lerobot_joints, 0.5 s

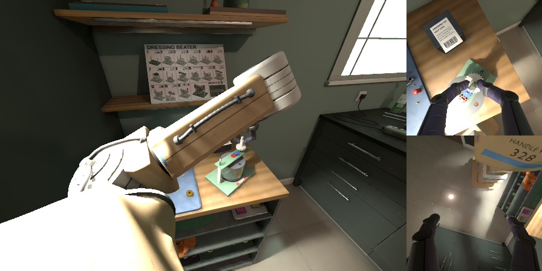R joints 170 19 -118 104 -84 71 68, 256 -204 426, 0 0 -100, 0 100 0, 126, tips 0 -74 146, 0 74 147. L joints 117 -8 118 77 51 24 -28, 504 494 186, 19 28 -94, 76 -65 -4, 10, tips 0 12 145, 0 -15 146. Torso joints 535. Base. Head 61 31. Camera 64 79 567, 42 75 -52, 87 -49 0
{"right_j1.pos": 170.0, "right_j2.pos": 18.9, "right_j3.pos": -118.2, "right_j4.pos": 103.6, "right_j5.pos": -84.1, "right_j6.pos": 71.4, "right_j7.pos": 68.2, "right_grip.pos": 100, "right_thumb_x.pos": 0.0, "right_thumb_y.pos": -74.4, "right_thumb_z.pos": 146.1, "right_index_x.pos": 0.0, "right_index_y.pos": 73.7, "right_index_z.pos": 146.7, "left_j1.pos": 116.7, "left_j2.pos": -8.3, "left_j3.pos": 117.8, "left_j4.pos": 77.4, "left_j5.pos": 51.1, "left_j6.pos": 24.1, "left_j7.pos": -28.3, "left_grip.pos": 8, "left_thumb_x.pos": 0.0, "left_thumb_y.pos": 11.7, "left_thumb_z.pos": 145.4, "left_index_x.pos": 0.0, "left_index_y.pos": -14.7, "left_index_z.pos": 146.2, "t1.pos": 534.7, "forward.pos": 0.0, "left.pos": 0.0, "turn_left.pos": 0.0, "pan.pos": 60.7, "tilt.pos": 31.1}

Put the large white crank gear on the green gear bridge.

{"right_j1.pos": 170.0, "right_j2.pos": 18.9, "right_j3.pos": -118.2, "right_j4.pos": 103.6, "right_j5.pos": -84.1, "right_j6.pos": 71.5, "right_j7.pos": 68.1, "right_grip.pos": 100, "right_thumb_x.pos": 0.0, "right_thumb_y.pos": -74.4, "right_thumb_z.pos": 146.1, "right_index_x.pos": 0.0, "right_index_y.pos": 73.6, "right_index_z.pos": 146.8, "left_j1.pos": 116.2, "left_j2.pos": -8.3, "left_j3.pos": 117.9, "left_j4.pos": 77.5, "left_j5.pos": 50.8, "left_j6.pos": 23.3, "left_j7.pos": -28.3, "left_grip.pos": 0, "left_thumb_x.pos": 0.0, "left_thumb_y.pos": -2.8, "left_thumb_z.pos": 138.8, "left_index_x.pos": 0.0, "left_index_y.pos": 6.8, "left_index_z.pos": 136.2, "t1.pos": 534.7, "forward.pos": 0.1, "left.pos": -0.1, "turn_left.pos": 0.0, "pan.pos": 60.8, "tilt.pos": 30.9}
